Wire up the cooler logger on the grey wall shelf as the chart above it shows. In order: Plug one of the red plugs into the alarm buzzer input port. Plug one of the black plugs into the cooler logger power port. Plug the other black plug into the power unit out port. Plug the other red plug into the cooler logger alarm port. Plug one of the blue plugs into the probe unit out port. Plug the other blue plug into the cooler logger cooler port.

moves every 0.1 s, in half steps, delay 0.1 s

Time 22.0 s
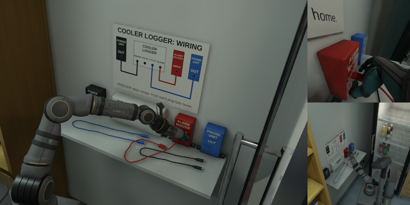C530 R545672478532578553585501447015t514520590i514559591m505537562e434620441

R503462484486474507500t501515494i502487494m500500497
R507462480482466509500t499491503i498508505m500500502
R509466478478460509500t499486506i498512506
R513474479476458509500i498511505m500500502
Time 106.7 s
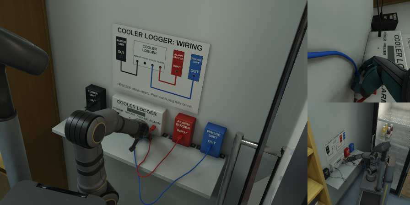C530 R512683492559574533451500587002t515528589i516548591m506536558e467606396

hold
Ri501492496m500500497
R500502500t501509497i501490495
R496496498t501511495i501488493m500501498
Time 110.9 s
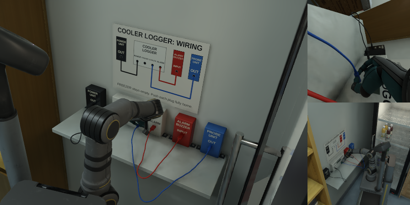C530 R501672497524586545412500547002t514528591i515547593m506538553e476606402

R502500502
hold
hold
hold
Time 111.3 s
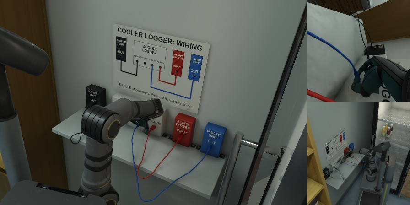C530 R501672497524586545412500547002t514528591i515548593m506538553e476606403

R504502504500494502500t500507497i501493496
R504502506500490502500t501509495i502490494
R506502508500484502500t501510495
R508500510500482500500t501512494i503488493
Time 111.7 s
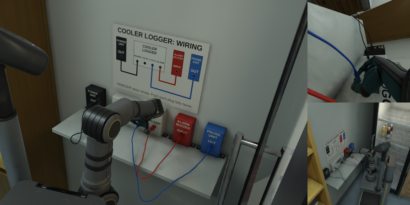C530 R501672497523586545411500545002t514528590i515547593m506538553e477606403

R507500512500482500500t501514493i503486492
R507500512500482500500t501516492i504485490
R507500514500486500500t501517490i504483488
R507500514500488500500t501519488i504482486
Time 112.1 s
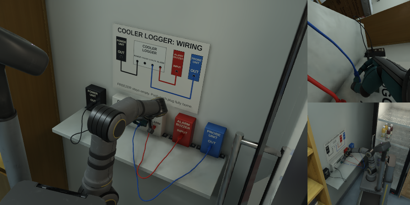C530 R501672499518586547407500537002t515528590i515547593m506538553e480606406

R509502516t501520488i505481486
R509502516i504481486
R511500517
R511500517
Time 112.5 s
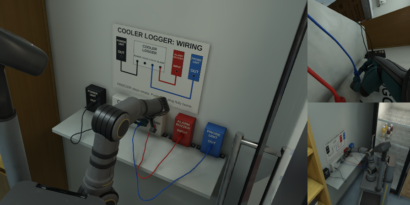C530 R501672500516586548405500532002t517528590i515547592m506538553e482607407

hold
R509500514
hold
Rt497519487
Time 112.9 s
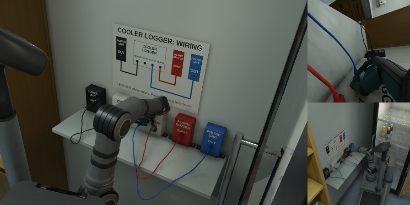C530 R502672501516586548405499532001t518529590i516547592m506538553e483607408

hold
hold
R508500508
R508500510
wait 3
R506502506
R504502502t497515491i503485490
Rt499505497i501494497
